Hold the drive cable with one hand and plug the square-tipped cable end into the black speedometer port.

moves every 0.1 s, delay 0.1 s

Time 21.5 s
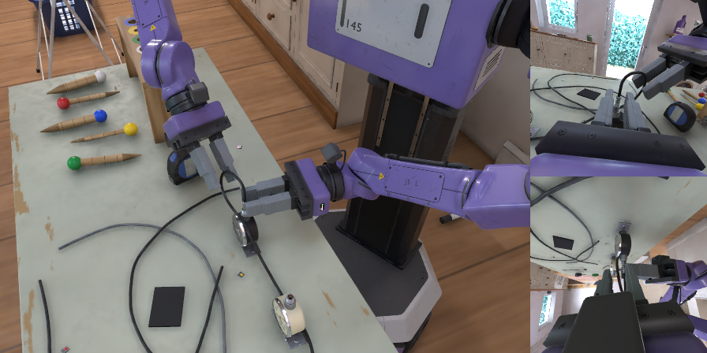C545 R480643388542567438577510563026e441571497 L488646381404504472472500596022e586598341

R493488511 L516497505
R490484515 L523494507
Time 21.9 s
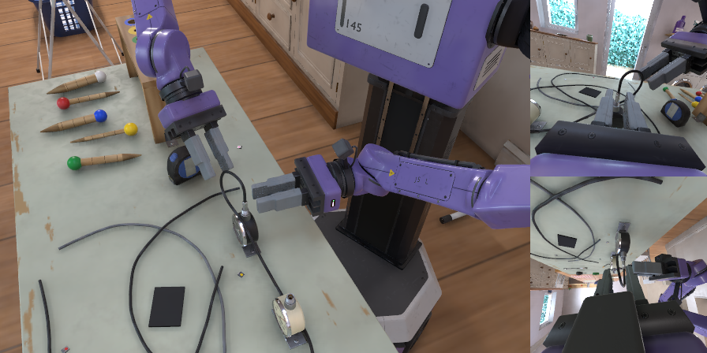C545 R477639392541567438577510563026e441571502 L494645382404504473472500596022e589598341

R487478521 L531477509
R488480519 L528474508
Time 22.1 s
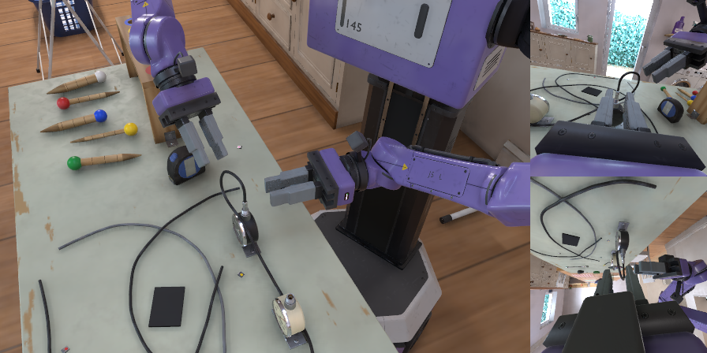C545 R475635396541567438577511563026e442571507 L499642384404504473473500596022e592597340

R491485514 L523476506e523493496
R494490508 L516481504
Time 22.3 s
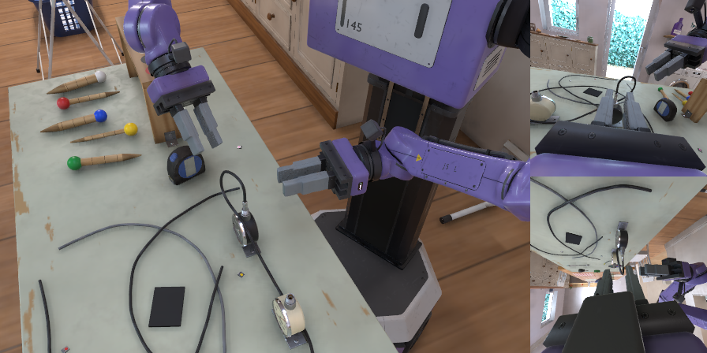C545 R473631399541567438577511563026e444572513 L504637385404504473473500596022e596596339

R497496504 L509488502
hold
